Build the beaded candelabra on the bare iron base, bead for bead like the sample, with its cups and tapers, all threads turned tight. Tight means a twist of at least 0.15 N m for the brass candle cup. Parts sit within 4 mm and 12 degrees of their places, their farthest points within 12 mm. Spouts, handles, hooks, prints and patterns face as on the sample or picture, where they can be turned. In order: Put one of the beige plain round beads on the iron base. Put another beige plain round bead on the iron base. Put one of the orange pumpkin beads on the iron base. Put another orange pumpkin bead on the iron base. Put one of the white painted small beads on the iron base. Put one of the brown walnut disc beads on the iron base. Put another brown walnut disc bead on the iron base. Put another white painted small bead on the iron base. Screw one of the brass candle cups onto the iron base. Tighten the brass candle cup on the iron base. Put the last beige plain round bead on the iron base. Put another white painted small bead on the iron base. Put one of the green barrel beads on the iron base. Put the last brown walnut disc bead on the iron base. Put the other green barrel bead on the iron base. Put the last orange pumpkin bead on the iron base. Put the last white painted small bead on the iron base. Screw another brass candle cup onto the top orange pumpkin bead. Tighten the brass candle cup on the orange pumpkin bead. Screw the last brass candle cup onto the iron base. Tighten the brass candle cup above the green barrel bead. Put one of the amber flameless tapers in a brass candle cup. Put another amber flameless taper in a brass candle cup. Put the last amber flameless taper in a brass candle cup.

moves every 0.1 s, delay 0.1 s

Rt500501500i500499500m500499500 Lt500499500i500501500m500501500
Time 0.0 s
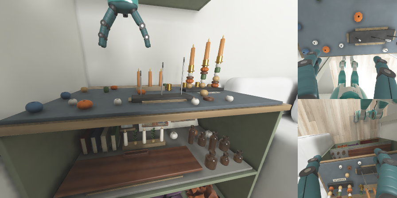C515 R566464293499600499400499492126t500425646i512574647m488574647e620420243 L477476344500600500600500509126t500575645i512426647m488426647e423431294 E496516

Rt500509500i500491500m500491500 L500496498t500491500i500509500m500509500
Rt500512500i500488500m500488500 L500490494t500488500i500512500m500512500
Rt500511500i500489500m500489500 L501478487t500489500i500511500m500511500
Rt500508499i500490499m500490499 L502466480t500492500i500511500m500511500
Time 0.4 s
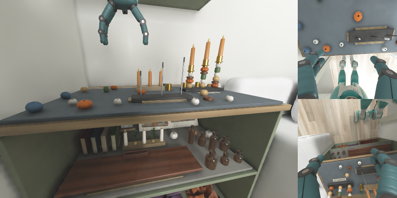C515 R566464293499600499400499492109t500436646i512562647m488562647e620420243 L477471341500600500600500509109t500564646i512438647m488438647e422428293 E496516

Rt500506500i500489500m500489500 L502459475t500493500i500511500m500511500
Rt500506500i500489500m500489500 L501457474t500494500i500511500m500511500
Rt500506500i500488500m500488500 L501464479t500494500i500511500m500511500
Rt500507500i500489500m500489500 L501476486t500494500i500511500m500511500
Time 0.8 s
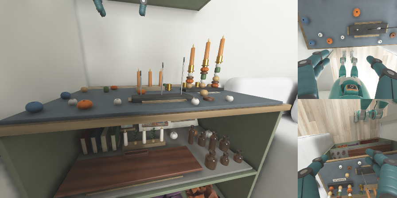C515 R566464293499600500400499492088t500444646i512549647m488549647e620420243 L478454331500600501600500509089t500556646i512450647m488450647e422420288 E496516

Rt500508500i500489500m500489500 L501488492t500493500i500511500m500511500
Rt500508500i500488500m500488500 Lt500492500i500511500m500511500
Rt500509500i500488500m500488500 Lt500491500i500505500m500505500
Rt500509500i500490500m500490500 Lt500491500i500505500m500505500
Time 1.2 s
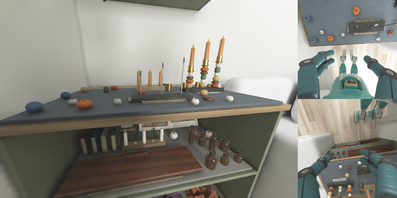C515 R566464293499600499400499492065t500453646i512536647m488536647e620420243 L478451329500600500600500509068t500547646i512462647m488462647e422419287 E496516

Rt500509500i500495500m500495500 Lt500491500i500504500m500504500
Rt500511500i500497500m500497500 Lt500491500
Rt500504500 Lt500496499i500505499m500505499
Rt500509498i500491498m500491498 Lt500485496i500513497m500513497
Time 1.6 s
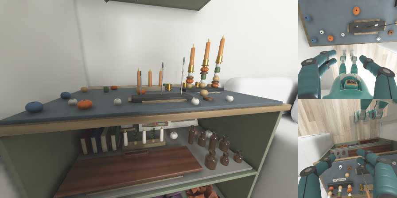C515 R566464293499600499400499492049t500464646i512530647m488530647e620420243 L478451329500600500600500509054t500537646i512466647m488466647e422419287 E496516

Rt500504500i500499500m500499500 Lt500495499i500504499m500504499
Rt500509499i500494499m500494499 Lt500500501i500497501m500497501
Rt500502501i500503501m500503501
Lt500504501i500495501m500495501
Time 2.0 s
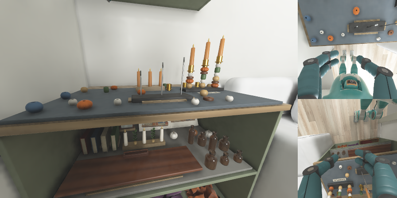C515 R566464293499600499400499492037t500471645i512526646m488526646e620420243 L478451329500600500600500509048t500533646i512468647m488468647e422419287 E496516

hold
Rt500499500i500502500m500502500
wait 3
R501500501
R504502506502502501500
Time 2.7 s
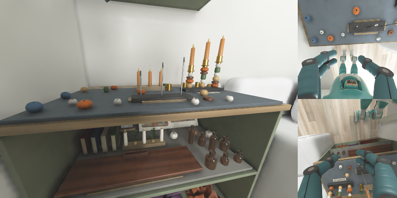C515 R566464294499600500400499492042t500470646i512529647m488529647e620420243 L478451329500600500600500509052t500535646i512466647m488466647e422419287 E496516

R508504514504505504500
R513508523506507506500e513519504
R517512531507509507500e516524506
R518517537508511508500e518531510
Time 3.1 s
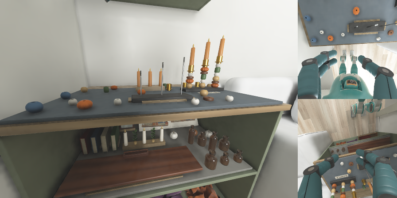C515 R571468303492599508400492501042t500470646i512529647m488529647e626428245 L478451329500600500600500509052t500535646i512466647m488466647e422419287 E496516

R517522542509511508500e517537515
R513526546509511508500e514540521
R506529547508510508500e510540525
R500531546507508506500e505537528
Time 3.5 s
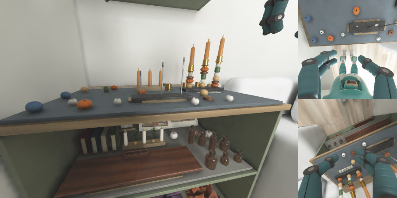C515 R577479322482596521404478516042t500470646i512529647m488529647e632444254 L478451329500600500600500509052t500535646i512466647m488466647e422419287 E496516

R493531543507505504500e500534530
R488528538506504503500e497528527
R485524531505503502500e494522525
R486518524504501501500e493515521
